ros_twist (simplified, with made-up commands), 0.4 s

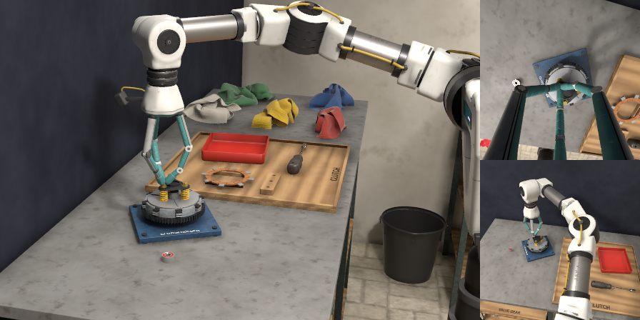R 677 28 108, 0 0 -100, -32 -95 0, 0, tips 0 -5 198, 5 4 198, -5 3 198. Base. Camera 274 1241 609, 18 -92 -34, -98 -20 2

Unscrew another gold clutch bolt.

twist: {linear: {x: 0.001, y: -0.001, z: 0.000}, angular: {x: 0.00, y: 0.00, z: 2.13}}
gripper: {position: 0.001}
thumb: {thumb_x: 0.000, thumb_y: 0.000, thumb_z: 0.000}
index: {index_x: 0.000, index_y: 0.000, index_z: 0.000}
middle: {middle_x: 0.000, middle_y: 0.000, middle_z: 0.000}
cmd_vel: {linear: {x: 0.000, y: 0.000}, angular: {z: 0.000}}
